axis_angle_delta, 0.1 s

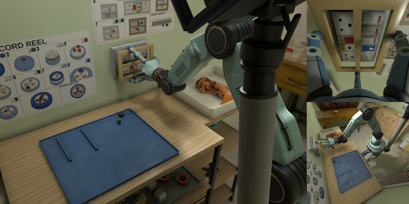R 700 -56 210, 100 -4 0, -2 -49 87, 142, tips 0 -91 142, 78 44 142, -75 42 144. Base. Camera -199 530 663, 68 -51 -53, -59 -81 1

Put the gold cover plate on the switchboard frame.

position: 0.0 0.0 0.0; thumb: 0.2 1.7 0.6; index: -1.7 -1.6 0.8; middle: 0.9 -0.6 0.4
base: 0.0 0.0 0.0
